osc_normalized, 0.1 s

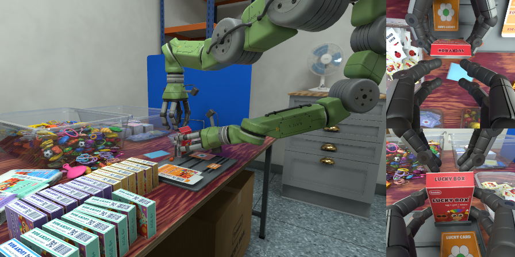R 546 -46 58, 97 -1 -26, -1 -100 0, 59, tips 18 -37 146, 18 38 146, -18 38 146, -18 -37 146. L 586 -46 110, -1 0 -100, 1 100 0, 27, tips 18 22 147, 18 -22 147, -18 -22 147, -18 22 147. Base. Camera 98 622 269, 52 -83 -20, -85 -53 1

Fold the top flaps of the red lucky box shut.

[0.000, 0.000, 0.000, 0.000, 0.000, 0.000, 0.30, 0.000, 0.000, 0.000, 0.000, 0.000, 0.000, 0.000, 0.000, 0.000, 0.000, 0.000, 0.000, -0.002, -0.001, -0.001, 0.000, 0.000, 0.000, 0.57, 0.000, 0.000, 0.000, 0.000, 0.000, 0.000, 0.000, 0.000, 0.000, 0.000, 0.000, 0.000, 0.000, 0.000, 0.000]
